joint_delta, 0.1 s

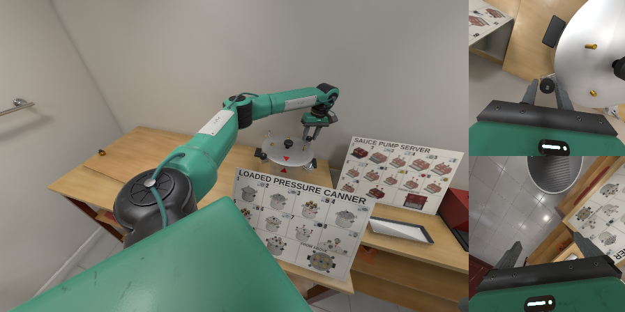R joints 107 44 -82 129 -68 97 -93, 398 -149 1146, 0 0 -100, 0 100 0, 110. L joints 88 41 -84 58 -94 93 -106, 749 405 1016, 0 0 -100, -83 55 0, 37. Torso joints 654. Base. Head 57 41. Camera 102 71 1453, 40 63 -66, 84 -54 0

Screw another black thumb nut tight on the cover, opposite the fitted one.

R501500500500501500500500 L505501492501505498783500 B500500500 E500500
